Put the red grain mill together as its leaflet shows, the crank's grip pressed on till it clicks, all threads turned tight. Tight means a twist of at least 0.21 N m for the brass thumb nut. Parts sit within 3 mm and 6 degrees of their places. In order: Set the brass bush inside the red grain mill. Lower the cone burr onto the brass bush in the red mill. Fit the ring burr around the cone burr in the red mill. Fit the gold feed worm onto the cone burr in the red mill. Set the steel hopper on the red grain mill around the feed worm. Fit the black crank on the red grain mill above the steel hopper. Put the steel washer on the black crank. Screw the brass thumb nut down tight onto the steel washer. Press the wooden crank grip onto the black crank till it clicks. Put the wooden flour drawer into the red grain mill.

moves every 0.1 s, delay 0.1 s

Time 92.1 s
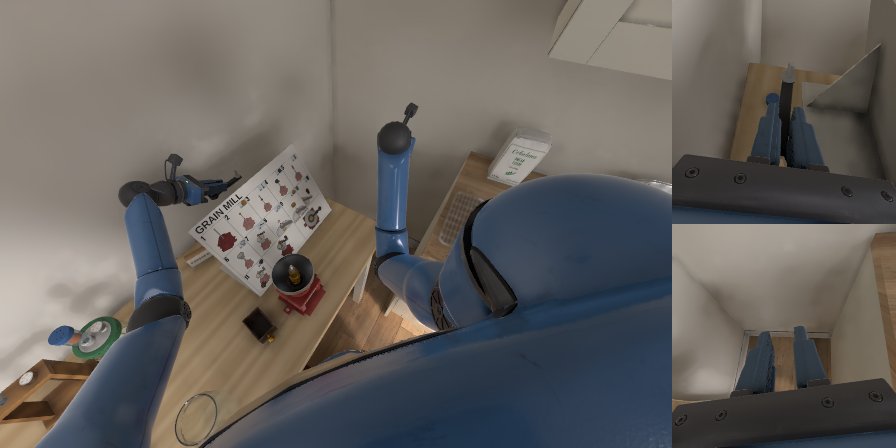C555 R548625412527564572594500465023e534646313 L406644390550553568581500441013e411626275

R499480498e505476506 L500480497e504471510
R499480498e505476506 L500480498e504470510
R500479498e505476507 L500480498e504470511
R500481498e506477506 L500481497e504471510
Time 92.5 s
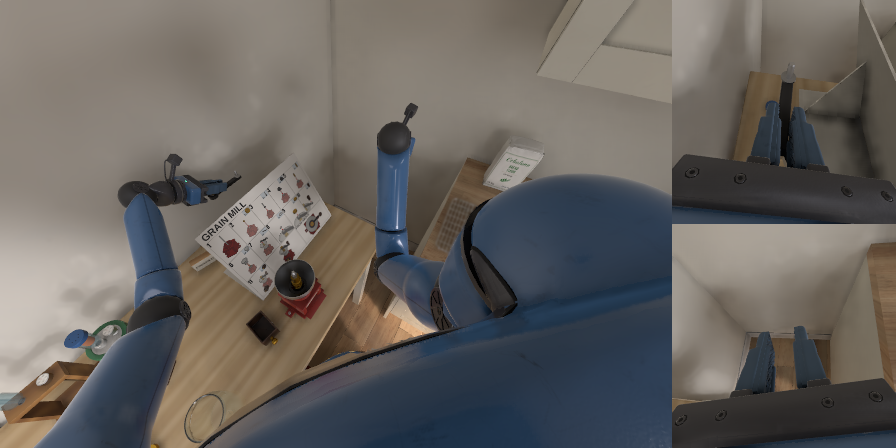C555 R548625412527564572594500465023e534646312 L406644389550553568581500441013e411626275

R499481498e505476506 L500480497e504471510
R499480498e505476506 L499480497e504470511
R499479498e505475507 L499479498e503469511
R499479498e505475507 L500479498e504469511
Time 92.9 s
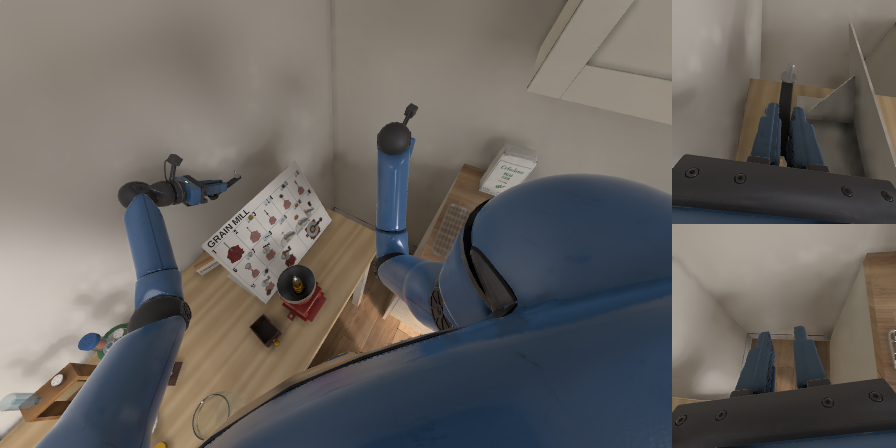C555 R548625412527564572594500465023e533646312 L406644389550553568581500441013e411626274

R499479498e505475507 L500479497e504469511
R499480498e505476506 L500480497e504469511
R499480498e506476506 L499481497e504469511
R499482498e506477505 L500483498e504469511
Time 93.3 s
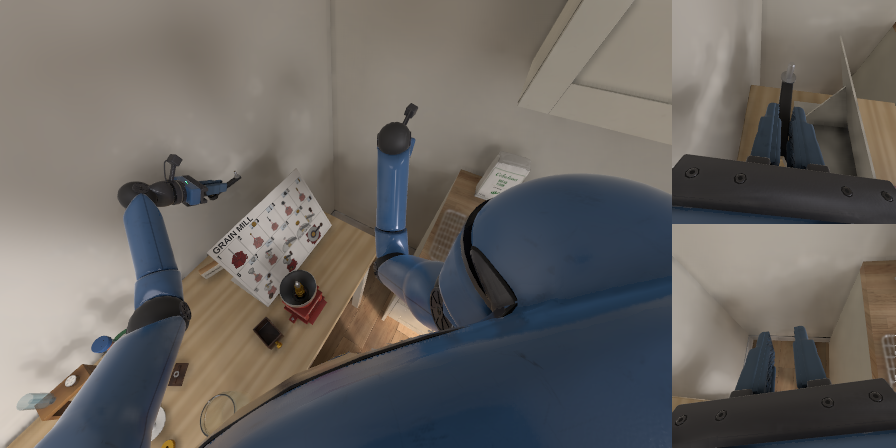C555 R548625412527564572594500465023e533646312 L406644389550553568581500441013e410626274

R499487498e506479504 L500486497e504471511
R499492497e506485505 L500491497e504478511
hold
hold
